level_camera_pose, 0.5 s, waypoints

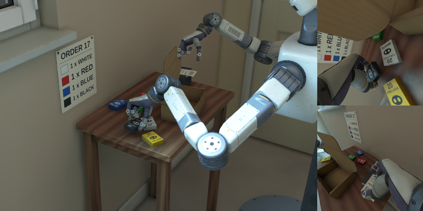R 153 776 1882, -3 77 -63, -100 0 4, 46, tips 15 5 124, 15 88 125, 6 44 74, -10 40 66, -22 39 59. L -74 880 1459, -34 89 -30, 63 -3 -78, 29, tips 15 -15 124, 16 -75 125, 6 -44 68, -10 -40 60, -21 -40 54. Base. Camera 927, 1 48 88, 100 -2 0
R538694720497577437400500504046t500500500i500500500m500500500r500500500l500500500 L481720615466589470563497422029t500500500i500500500m500500500r500500500l500500500 B500500500

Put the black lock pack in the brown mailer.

R538694720497577437400499504046 L509708615465590474542490410014t501484498i501515497m500500496r500499497l500499497
